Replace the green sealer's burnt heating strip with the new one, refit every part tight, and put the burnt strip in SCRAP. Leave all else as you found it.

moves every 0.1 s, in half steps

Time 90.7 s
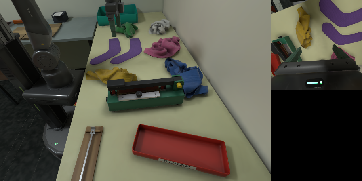C545 R476574427500600500511500599110e387491421

hold
B501495500
B504482500
R499500496 B507467500
B509456500
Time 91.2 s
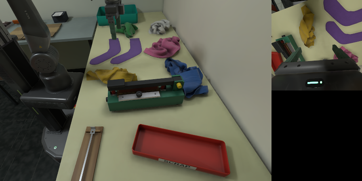C545 R477574418500600500511500599110e388491414

B509453500
B508458500
B506471500
B503488500
hold
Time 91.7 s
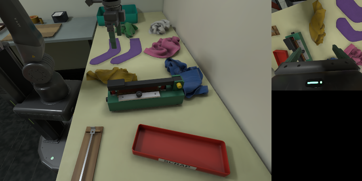C545 R479574401500600500511500599110e390491395

hold
hold
hold
hold
hold
hold
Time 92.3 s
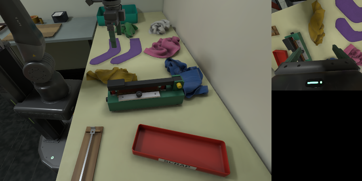C545 R479574402500600500511500599110e390491396

R511500491500508500460
R528502480500518500460
R550506465500530500460
R568508453500540500460
R581510443500548500460
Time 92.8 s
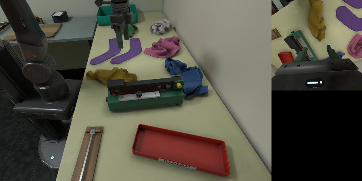C545 R487575396500600500527500596070e400493396

R587510440500552500500
R589510438500554498500
R588510436500556498500
R589510438498556500500
R589510438498554500500
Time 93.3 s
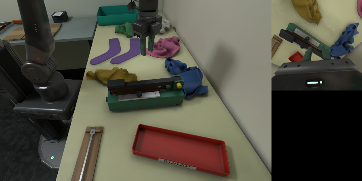C545 R514578378500600500574500567034e425500394

R587510438500554498500
R587510438500554498500
R587514438500554498500
R583524443500550498500
R565546455500540500500
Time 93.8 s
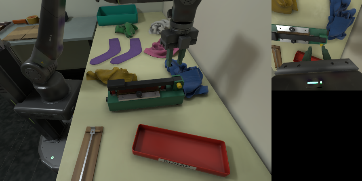C545 R538582362500600500597500523034e449515387

R542564468500528500500
R520560485498514498500
R505542495
R498520500500500498500
R498506500
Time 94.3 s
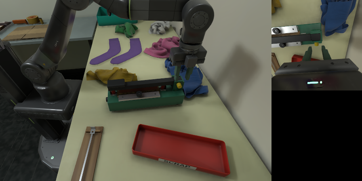C545 R544595357500600500600500509034e457521384

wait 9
R496498503
hold
hold
R498498500
hold
R498500500
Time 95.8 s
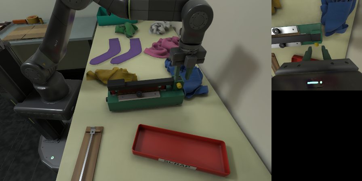C545 R544595357500600500600500510034e456521384

R498508500
R498520500
R498534500
R498542500
R496536501
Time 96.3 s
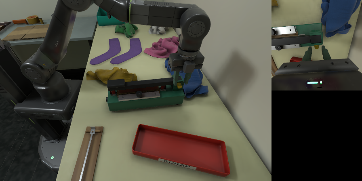C545 R544602357500600500600500510034e458522384

R496524503
R498510502
hold
hold
R498498500500500500466
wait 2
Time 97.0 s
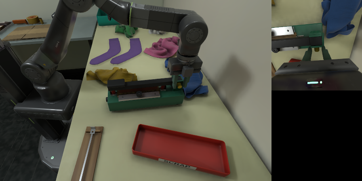C545 R544606358500600500600500510034e458523384

hold
hold
hold
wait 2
R499498492
R500498484
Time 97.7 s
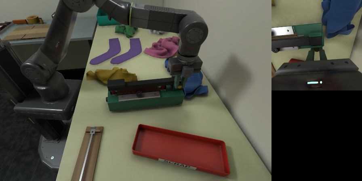C545 R544606357500600500600500510016e458523384

R501498476
R500498470
R501498460
R504498453
R518498449
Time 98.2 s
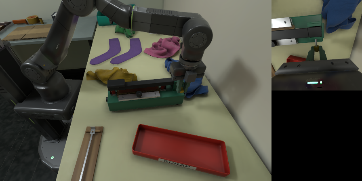C545 R545606350500600501600500510016e460525380

R532502451
R542524454
R541550462
R526574480
R507584495
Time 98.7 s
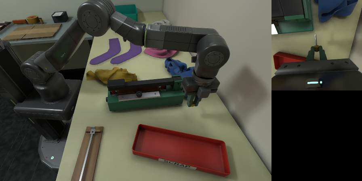C545 R554616339500600500600500509016e470539374

R498574500
R496556501
R498536500
R500520500
R498508502
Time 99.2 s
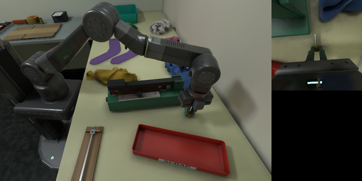C545 R554630339500600500600500510016e473543373

hold
hold
R498500500
hold
hold
R498500500500500500518
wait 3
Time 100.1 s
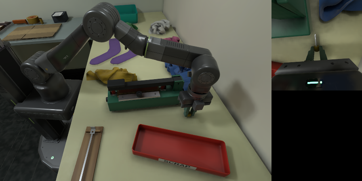C545 R554631339500600500600500510029e473543374

hold
hold
hold
hold
hold
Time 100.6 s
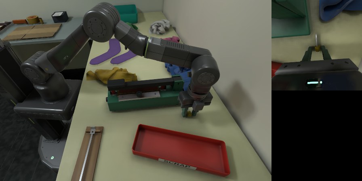C545 R554631339500600500600500510034e473543373

R498482502
R498462502
R496434503500498500500
R492414503500494500500
R483402508500486500500
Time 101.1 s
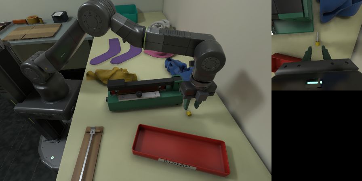C545 R553615340500600500599500513034e470539374

R472404514500476500508
R458416518500466500500
R447432523500456500500
R432448533500440500500
R414460539500426500500
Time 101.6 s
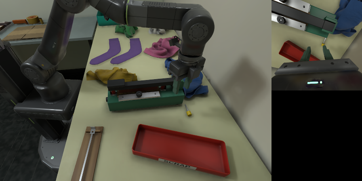C545 R539597346501600500584499554042e456522379

R405476543500418500500
R403490545500414502500
R401496545500412502500
R403496545500414500500
R412498540500422500500
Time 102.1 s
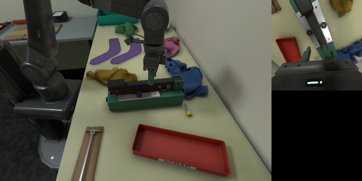C545 R513594358501600500520500598042e433504386

R426502534500434502500
R449510523500456502500
R471516512500476500500
R489514506500490500500
hold
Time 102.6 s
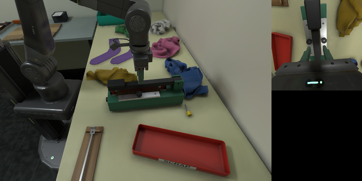C545 R503597362500600500491500600042e423499388

R498498500
hold
R498500500
R498510500
R498522500
R498534500
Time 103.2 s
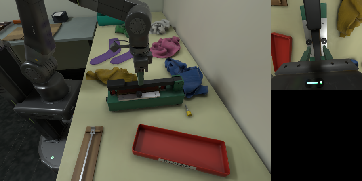C545 R503600362500600500491500600042e424500388

R498542500
R498536500
R498522500
R498510500
hold
